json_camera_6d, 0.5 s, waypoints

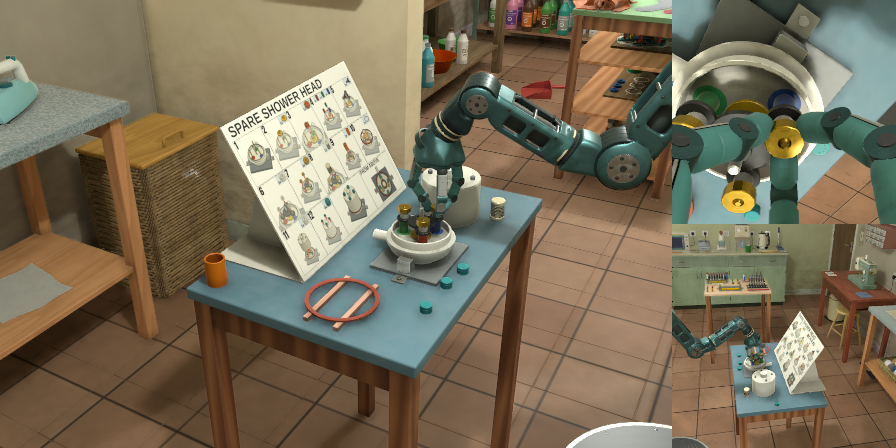R 194 -34 1423, 3 88 48, 88 20 -42, 17, tips 0 -17 152, 15 9 151, -14 8 152. Base. Camera 766, -2 -88 -48
{"arm": {"position": [0.194, -0.034, 1.423], "rotation": [0.469, -0.437, 0.768, 0.883, 0.203, -0.424], "gripper": 0.017, "thumb": [0.000, -0.017, 0.152], "index": [0.015, 0.009, 0.151], "middle": [-0.014, 0.008, 0.152]}, "base": [0.000, 0.000, 0.000]}

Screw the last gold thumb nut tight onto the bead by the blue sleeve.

{"arm": {"position": [0.195, -0.035, 1.423], "rotation": [0.803, -0.302, 0.513, 0.595, 0.372, -0.712], "gripper": 0.023, "thumb": [0.000, 0.015, 0.132], "index": [-0.019, -0.011, 0.123], "middle": [0.020, -0.012, 0.123]}, "base": [0.000, 0.000, 0.000]}
